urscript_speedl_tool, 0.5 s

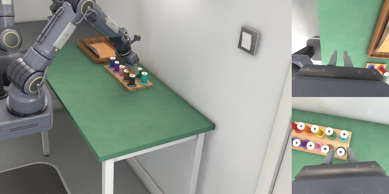R -19 742 1612, 32 89 32, 71 0 -71, 40. L -417 685 1846, 0 100 0, 88 0 48, 20. Base. Camera 1617, 3 48 88, 100 -6 0

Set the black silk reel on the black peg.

speedl(in_tool([0.000, 0.001, -0.030, -0.01, -0.04, 0.01]), a=5) # right
rq_move(138) # right
speedl(in_tool([-0.001, 0.000, 0.000, 0.00, 0.00, 0.00]), a=5) # left
rq_move(174) # left
set_base([0.000, 0.000, 0.000])
